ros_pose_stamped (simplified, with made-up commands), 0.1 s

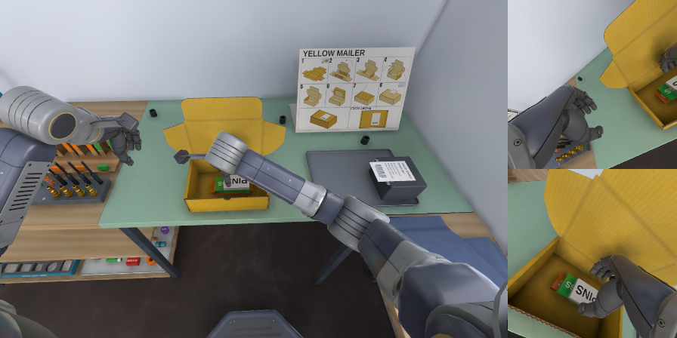R 533 55 855, 0 0 -100, 100 1 0, 63, tips 15 8 125, 21 86 126, 4 85 125, -13 86 122, -27 88 109. L 506 282 979, 1 1 -100, -100 0 -1, 34, tips 15 -22 125, 21 -71 126, 4 -71 125, -13 -72 122, -27 -74 109. Base. Camera 109 -2 1400, 62 -3 -78, -4 -100 0
right_pose: {position: {x: 0.5329, y: 0.0554, z: 0.8551}, orientation: {x: -0.705, y: -0.709, z: 0.000, w: 0.002}}
right_gripper: {position: 0.0629}
right_thumb: {thumb_x: 0.0151, thumb_y: 0.0076, thumb_z: 0.1246}
right_index: {index_x: 0.0212, index_y: 0.0857, index_z: 0.1256}
right_middle: {middle_x: 0.0036, middle_y: 0.0854, middle_z: 0.1253}
right_ring: {ring_x: -0.0126, ring_y: 0.0862, ring_z: 0.1217}
right_little: {little_x: -0.0274, little_y: 0.0882, little_z: 0.1091}
left_pose: {position: {x: 0.5062, y: 0.2822, z: 0.9785}, orientation: {x: -0.706, y: 0.709, z: 0.002, w: 0.007}}
left_gripper: {position: 0.0340}
left_thumb: {thumb_x: 0.0153, thumb_y: -0.0222, thumb_z: 0.1247}
left_index: {index_x: 0.0213, index_y: -0.0712, index_z: 0.1258}
left_middle: {middle_x: 0.0040, middle_y: -0.0711, middle_z: 0.1249}
left_ring: {ring_x: -0.0127, ring_y: -0.0716, ring_z: 0.1217}
left_little: {little_x: -0.0274, little_y: -0.0738, little_z: 0.1091}
base: {forward: 0.0000, left: 0.0000, turn_left: 0.000}

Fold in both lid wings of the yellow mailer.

right_pose: {position: {x: 0.5328, y: 0.0563, z: 0.8905}, orientation: {x: -0.705, y: -0.710, z: 0.001, w: 0.003}}
right_thumb: {thumb_x: 0.0153, thumb_y: 0.0071, thumb_z: 0.1246}
right_index: {index_x: 0.0211, index_y: 0.0860, index_z: 0.1255}
right_middle: {middle_x: 0.0037, middle_y: 0.0856, middle_z: 0.1253}
right_ring: {ring_x: -0.0126, ring_y: 0.0864, ring_z: 0.1217}
right_little: {little_x: -0.0273, little_y: 0.0875, little_z: 0.1091}
left_pose: {position: {x: 0.5062, y: 0.2821, z: 0.9786}, orientation: {x: -0.706, y: 0.708, z: 0.002, w: 0.007}}
left_gripper: {position: 0.0338}
left_middle: {middle_x: 0.0040, middle_y: -0.0704, middle_z: 0.1249}
left_ring: {ring_x: -0.0127, ring_y: -0.0710, ring_z: 0.1217}
left_little: {little_x: -0.0275, little_y: -0.0739, little_z: 0.1091}
base: {forward: -0.0001, left: 0.0001, turn_left: 0.000}
